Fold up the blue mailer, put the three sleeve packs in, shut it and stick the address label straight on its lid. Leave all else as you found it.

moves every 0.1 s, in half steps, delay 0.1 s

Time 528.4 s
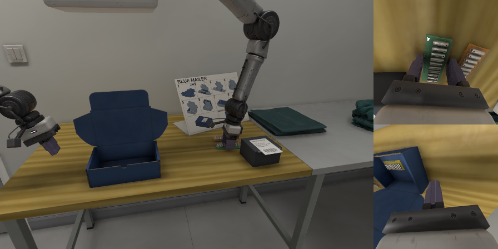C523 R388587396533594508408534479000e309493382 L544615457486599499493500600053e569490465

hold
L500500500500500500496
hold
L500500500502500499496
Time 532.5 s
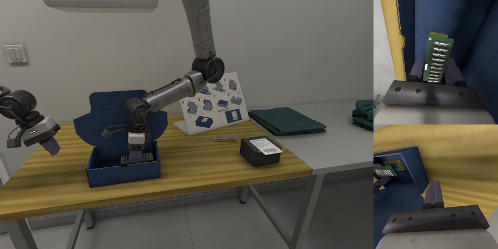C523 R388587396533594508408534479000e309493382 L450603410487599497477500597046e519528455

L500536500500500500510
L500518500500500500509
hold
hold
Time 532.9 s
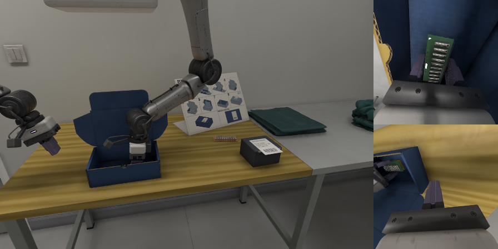C523 R388587396533594508408534479000e309493382 L450611410487599497477500597046e516529454

hold
hold
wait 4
L502498499
hold
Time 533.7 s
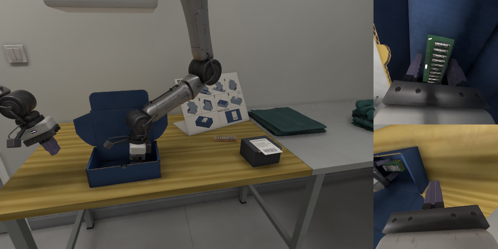C523 R388587396533594508408534479000e309493382 L450612410487599497477500597055e516529453

hold
hold
L500470500
L501438502500500500514
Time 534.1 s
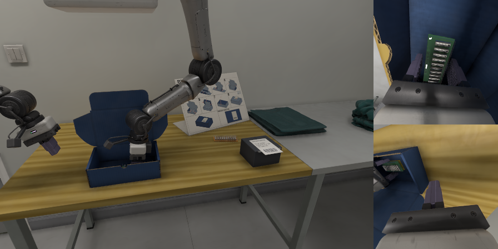C523 R388587396533594508408534479000e309493382 L451611409487599497477500597055e516529453

L511420504
L525420505500502500500
L556448511502504499500
L585480518500506497500
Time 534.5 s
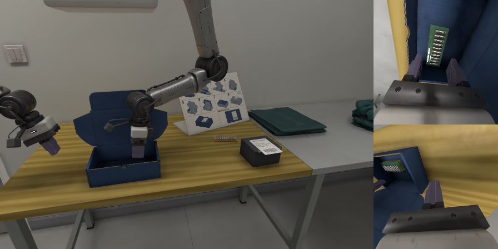C523 R388587396533594508408534479000e309493382 L455594410487599497478500598059e523527457

L599496522500506497500
L599498522500506497500
L598498520500506497500
L599498522500506497500
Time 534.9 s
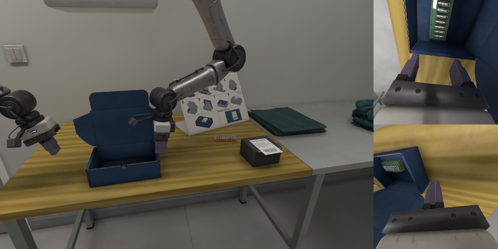C523 R388587396533594508408534479000e309493382 L476593415489599498483500599069e540518460

L597498526501506494500
L595500533501506494500
L590500542500506497500
L586500551500506497500
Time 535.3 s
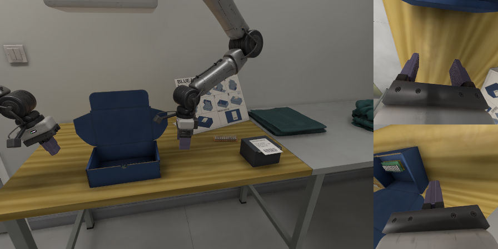C523 R388587396533594508408534479000e309493382 L497593421492600499488500599069e556506462

L580502559500506497500
L573504566500506497500
L570504572500508497500
L568504573502508496500
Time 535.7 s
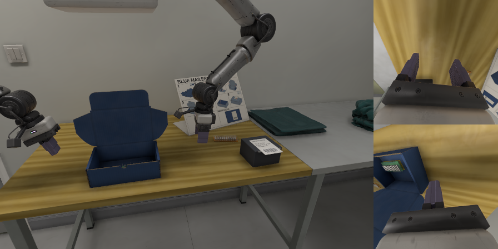C523 R388587396533594508408534479000e309493382 L514593435494600499492500600069e567492466

L568504573502506496500
L567504574499506496500
L567504574499506496500
L565504576500506497500
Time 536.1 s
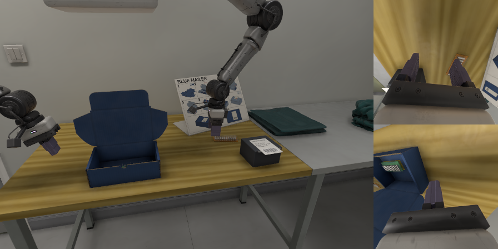C523 R388587396533594508408534479000e309493382 L529594451497600500498500600069e572481469

L567504574500506497500
L566504573502506496500
L563502570502506496500
L555502561500504497500
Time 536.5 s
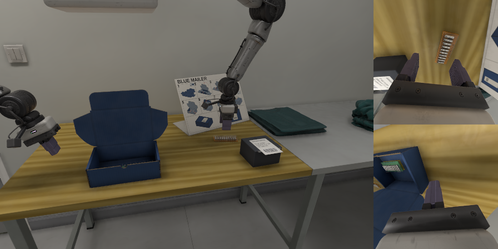C523 R388587396533594508408534479000e309493382 L544595467499600500502500600069e575474472

L533502537
L510500512
hold
hold
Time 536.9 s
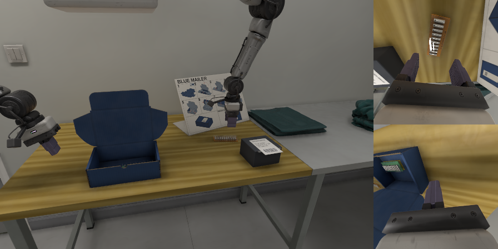C523 R388587396533594508408534479000e309493382 L550595474500600500504500600069e575471474

hold
L490518498499500506496
L480538498500500513500
L472554500501498517500
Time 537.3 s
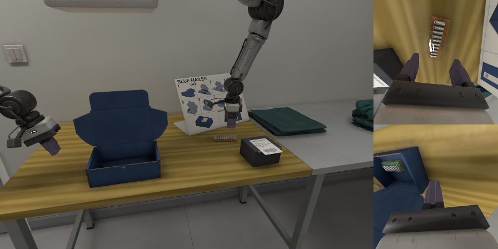C523 R389587396533594508408534479000e309493382 L548598474497600500504500600069e574472474

L472560500501498520496
L480554498500498513500
L493544498
L500536500
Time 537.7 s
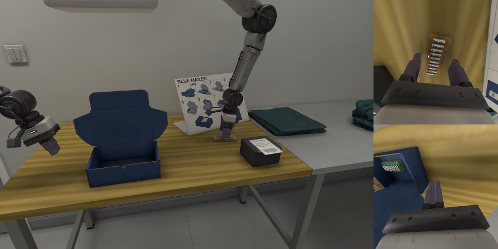C523 R388587396533594508408534479000e309493382 L543610474486599500502500600062e569483474

L500528500
L500516500
hold
hold
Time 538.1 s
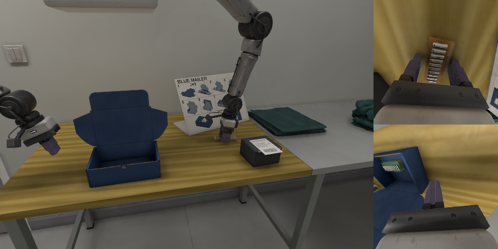C523 R388587396533594508408534479000e309493382 L543615474486599501502500600062e566489473

L502500499500500500496
L500500500
hold
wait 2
L500500500500500500496
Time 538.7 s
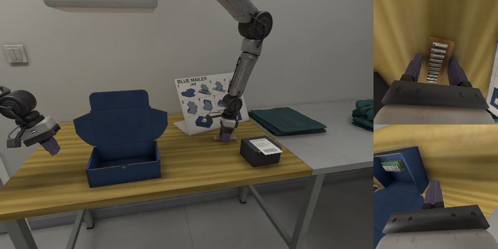C523 R388587396533594508408534479000e309493382 L543615474486599501502500600058e566489473

hold
L500500500500500500496
hold
L500500500500500500496
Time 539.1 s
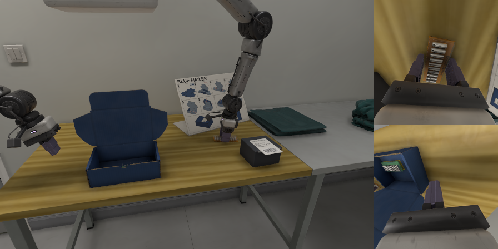C523 R388587396533594508408534479000e309493382 L543615474486599501502500600050e566489473

hold
L500500497500500500496
hold
L500500500
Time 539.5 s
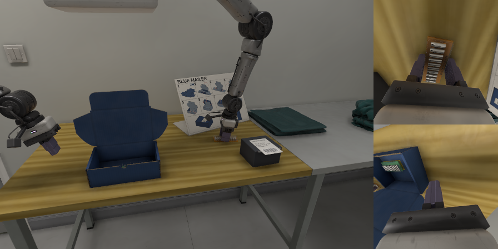C523 R388587396533594508408534479000e309493382 L543615474486599501502500600046e566489473

hold
hold
L500468500
L499436498
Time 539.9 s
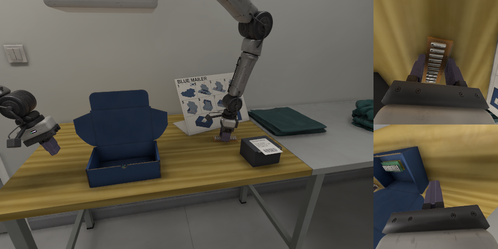C523 R388587396533594508408534479000e309493382 L543614474486599501502500600046e566489473

L499416496500498500500
L490412488
L471428465500496500500
L451452442500494500500
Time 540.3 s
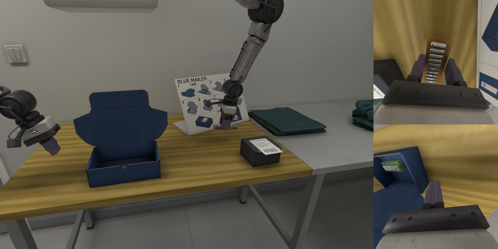C523 R388587397533594508408534479000e309493382 L542596472487599501501499600046e574475473

L440476428498494501500
L436492426498494501500
L435500424500494500500
L436502423500494500500
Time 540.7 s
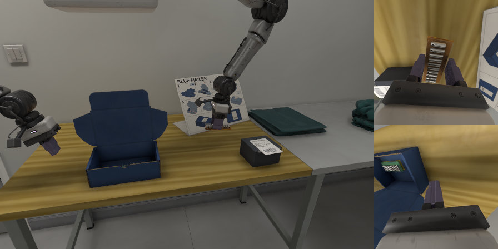C523 R388587396533594508408534479000e309493382 L529591456487599500496500600046e576475468

L436500423501494502500
L437500425501494502500
L437500425498494501500
L436500423497494500500
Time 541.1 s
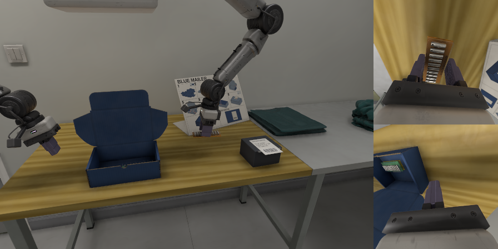C523 R388587396533594508408534479000e309493382 L515592439486599500492499600046e572485465

L433500426500494500500
L428500432500494500500
L420500441500496500500
L415502451500494500500
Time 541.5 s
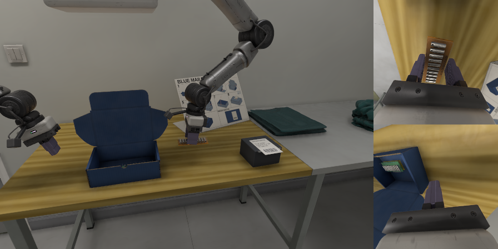C523 R388587396533594508408534479000e309493382 L499592424486599499487500599046e564498461

L410502460500494500500
L406502469500494500500
L404502475500494500500
L404502478500494500500
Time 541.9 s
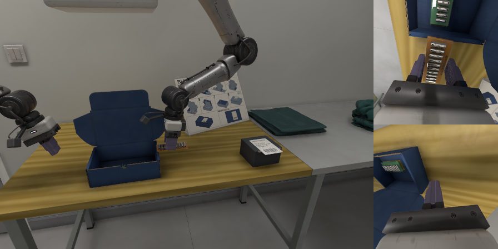C523 R388587396533594508408534479000e309493382 L479592415486599498483499599046e550513458

L404502481500496500500
L405502480500496500500
L412502482500494500500
L423500486
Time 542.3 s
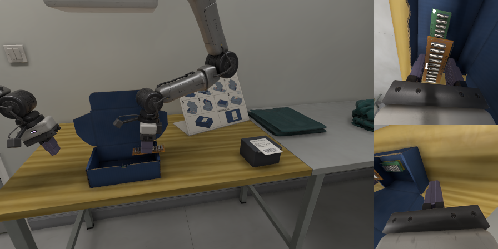C523 R388587396533594508408534479000e309493382 L458593411487599498479499598046e532524456

L455500493498498501500
L486500496
L503500500
hold
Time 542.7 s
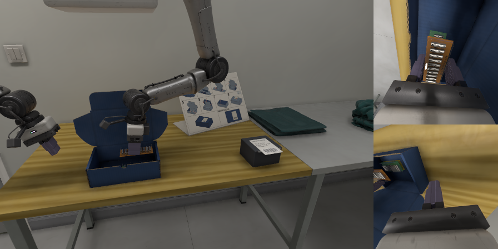C523 R388587396533594508408534479000e309493382 L450593409486599497478500597046e523527454

hold
hold
hold
L500524500
L500548500
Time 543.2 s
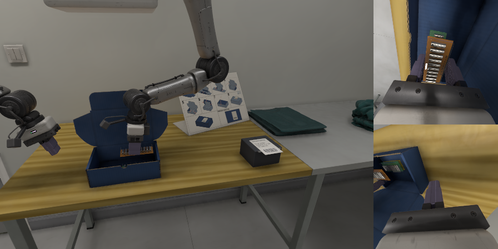C523 R388587396533594508408534479000e309493382 L450593409486599497478500597046e523527454

L500554500
L501550502
L500542500
L499532498502500499510
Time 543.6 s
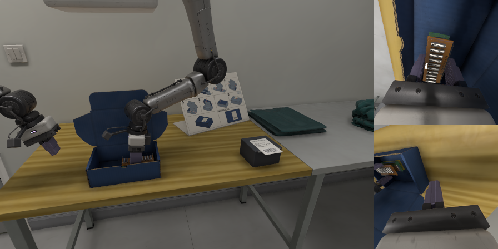C523 R388587396533594508408534479000e309493382 L450604410486599497478500598046e520529453

L502516499502500499509
hold
hold
hold
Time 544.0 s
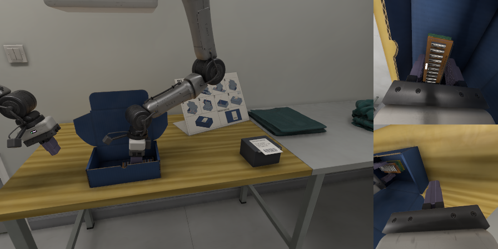C523 R388587396533594508408534479000e309493382 L450607410486599497478499598046e519529452

hold
hold
hold
R500486513511522501536 L500468500
R499472524521544501500 L501436502498500501481
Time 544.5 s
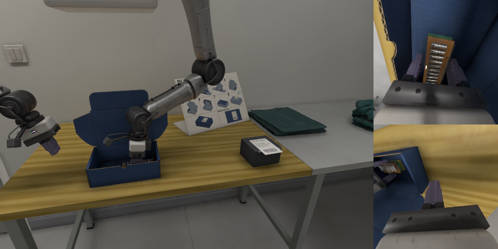C523 R388587396533594508408534479000e309493382 L450608409487599498478499598055e519529451

R499466530524552501500 L518420509498500504500
R500466528526554500500 L538418515498500510500
R505466527526554500500 L559426521496500517500
R503468529524554501500 L573436528495500519500
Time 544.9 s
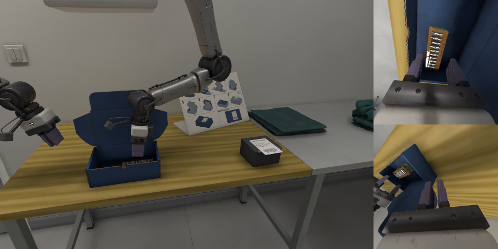C523 R388580402537592511408534519016e305490387 L454592411483598496478500597048e528525456

R504470530524552501500 L578440531494500521500
R504470530526552500500 L578438531494500521500
R506470532526554500500 L573440538494500524500
R507472536524554501500 L562442547494500524500
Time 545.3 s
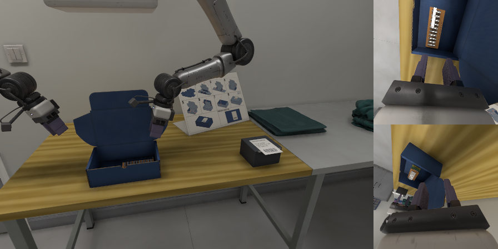C523 R389573409541590513424526560036e302487394 L470579417468595492478501597036e551510463

R509474539524552501500 L543448568495500519500
R509476539526552500500 L523456585496500514500
R509476539526554500500 L503468586496500511500
R509480536521550501500 L496478573498500507500
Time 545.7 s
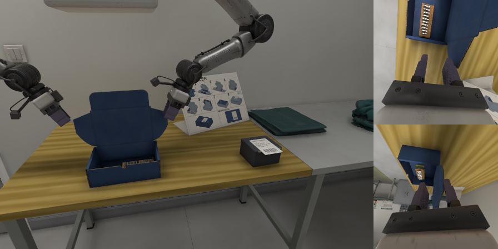C523 R391567417546588512455511589036e299485403 L480567431455589489478501597036e567490469

R507488521513530500500 L496488542498500504500
R502496506 L499496514
hold
R499500498500500500500
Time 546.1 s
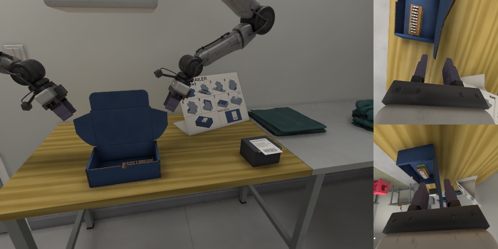C523 R392564422549587510477502597036e299484409 L480564441452587487477502597036e568484475

R498500501
hold
hold
hold
R510518502 L490518498
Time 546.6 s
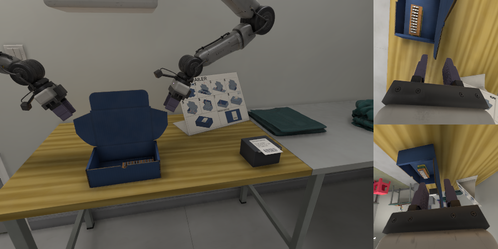C523 R392564422549587510477502597036e299484409 L480564441452587487477502597036e568484475

R521536506497500500500 L481536495
R525544508 L475544495497502500500
R525544508497500500500 L475544495
R521536506 L479538494497500500500
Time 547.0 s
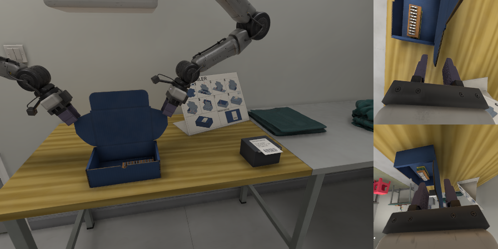C523 R396570423549587509478503597036e302490412 L476570441452587487478503598036e563490475

R517528504 L486528496
L493514498
R502504499 L499504498
hold
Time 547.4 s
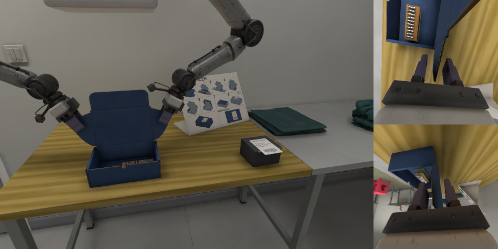C523 R399576424549587508478504597036e306495415 L473577440452587486478504597036e559495476

R500500500500502500464 L498500501500500500464
L500500500
R500500500500500500500
hold
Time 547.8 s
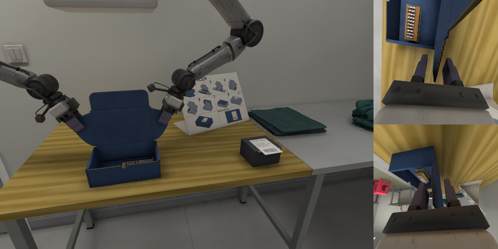C523 R399576424549587508478504598036e306495415 L473577440452587486478504597036e559495476

hold
hold
hold
hold
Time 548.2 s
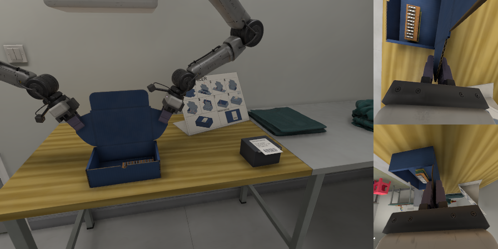C523 R399576423549587508478504597003e306495415 L473577440452587486478504597009e559495476

hold
hold
R500500500500500500504 L500498490502526499500
L500498482502554499504
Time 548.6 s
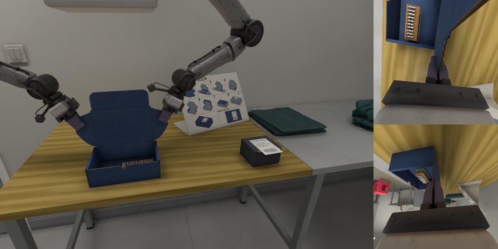C523 R399576424549587508478504598002e306495415 L473577440452587487480504598002e559495476

L500498474500564497500
L496500477500564497500
L492500478500564497500
L491500476500564497500
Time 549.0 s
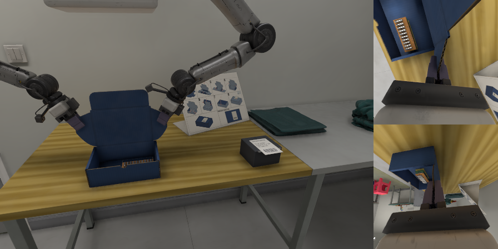C523 R399576424549587508478504598002e306495415 L473577435453587510527503596002e564500456

L488500479500564497500
R502500499500496500500 L486500483500564497500
R505500491500474500500 L484500484500564497500
R509500482498448501500 L482500484500564497500
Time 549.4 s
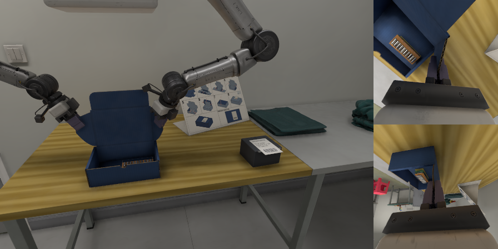C523 R399576423549587510475504597002e306495414 L470577431464588531569502573002e562507439

R512500477500438503500 L480500485500564497500
R515500480500436503500 L478500489500562497500
R516500484500436503500 L478500492500562497500e445532439
R518500485498436501500 L478500492500562497500
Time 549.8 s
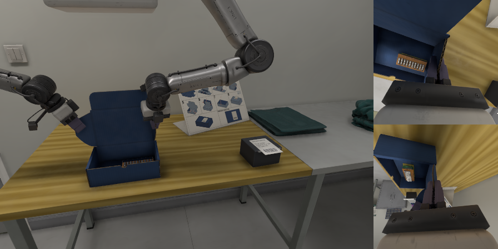C523 R401576419538587530434503575002e310499396 L466576428484588544595500532002e553514423

R521500488498436501500 L478500495500562497500
R522500489500436503500 L477500498500562497500
R522500492500438503500 L477500501500562497500
R523500494498438501500e564534455 L478500502500558497500
